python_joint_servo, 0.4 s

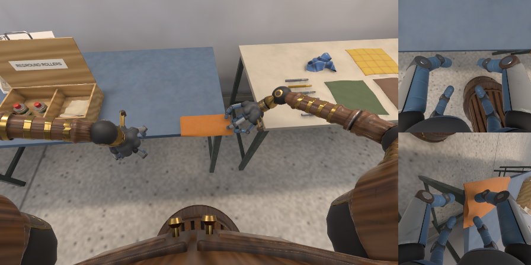R joints 66 69 -112 93 110 -52 -31, 623 -222 4, 1 67 -74, 71 52 48, 71, tips 0 -45 179, 45 0 179, 0 45 179, -45 0 179. L joints 63 93 -130 138 -143 62 47, 499 275 60, 34 0 -94, 66 -71 24, 90, tips 0 55 179, 55 0 179, 0 -55 179, -55 0 179. Torso joints 363. Base. Camera 104 -5 792, 51 -4 -86, -7 -100 0
right.servo_j([1.156, 1.206, -1.955, 1.631, 1.918, -0.907, -0.549])
right.gripper.move(0.071)
right.move_thumb(0.000, -0.045, 0.179)
right.move_index(0.045, 0.000, 0.179)
right.move_middle(0.000, 0.045, 0.179)
right.move_ring(-0.045, 0.000, 0.179)
left.servo_j([1.092, 1.617, -2.263, 2.411, -2.492, 1.077, 0.828])
left.gripper.move(0.090)
left.move_thumb(0.000, 0.055, 0.179)
left.move_index(0.055, 0.000, 0.179)
left.move_middle(0.000, -0.055, 0.179)
left.move_ring(-0.055, 0.000, 0.179)
torso.move(0.363)
base.move(0.000, 0.000, 0.000)

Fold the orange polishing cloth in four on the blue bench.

right.servo_j([1.128, 1.202, -1.955, 1.651, 1.893, -0.883, -0.487])
left.servo_j([1.091, 1.615, -2.264, 2.411, -2.493, 1.078, 0.829])
left.move_thumb(0.000, 0.054, 0.179)
